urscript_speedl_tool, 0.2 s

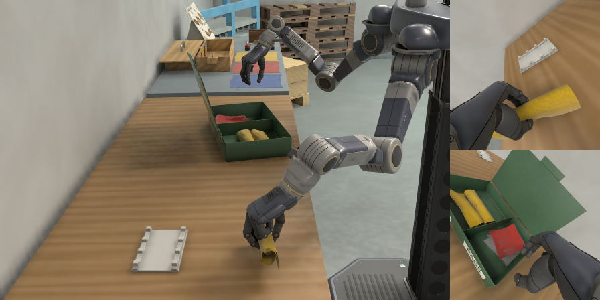R 95 539 2018, -5 100 -3, -82 -6 -57, 39, tips 15 20 124, 23 74 125, 6 74 125, -10 40 66, -21 39 59. L 66 636 996, 0 100 0, 99 0 12, 14, tips 14 -31 123, 24 -61 126, 5 -60 125, -10 -43 56, -22 -42 51. Base. Camera 1542, -1 38 92, 100 4 0

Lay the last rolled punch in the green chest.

speedl(in_tool([0.000, 0.000, 0.000, 0.00, 0.00, 0.00]), a=5) # right
rq_move(150) # right
set_thumb([0.000, 0.000, 0.000]) # right
set_index([0.000, 0.000, 0.000]) # right
set_middle([0.000, 0.000, 0.000]) # right
set_ring([0.000, 0.000, 0.000]) # right
set_little([0.000, 0.000, 0.000]) # right
speedl(in_tool([0.004, 0.000, -0.041, 0.00, 0.00, 0.00]), a=5) # left
rq_move(253) # left
set_thumb([0.000, 0.000, 0.000]) # left
set_index([0.000, 0.000, 0.000]) # left
set_middle([0.000, 0.000, 0.000]) # left
set_ring([0.000, 0.000, 0.000]) # left
set_little([0.000, 0.000, 0.000]) # left
set_base([0.000, 0.000, 0.00])
